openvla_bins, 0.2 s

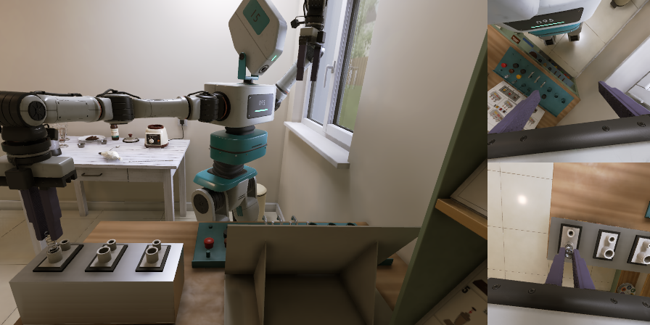R -413 149 529, -6 94 34, 100 3 7, 16. L 246 -330 968, -5 94 33, 58 -24 78, 128. Base. Camera 539, 5 -94 -33

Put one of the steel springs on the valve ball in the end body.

128 142 133 128 128 128 21 128 128 128 128 128 128 255 128 128 128
